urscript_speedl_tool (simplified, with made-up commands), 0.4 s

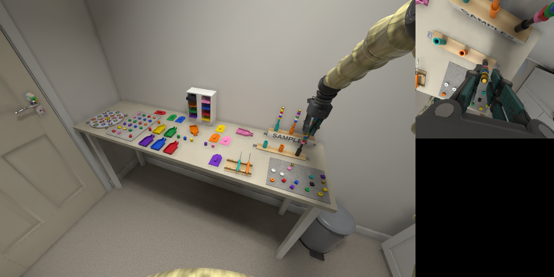R 508 470 671, 0 100 1, 97 1 -23, 20. Camera 1456, 0 62 79, 100 0 0

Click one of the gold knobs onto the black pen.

speedl(in_tool([-0.004, -0.002, 0.001, -0.01, 0.00, 0.00]), a=5)
rq_move(191)
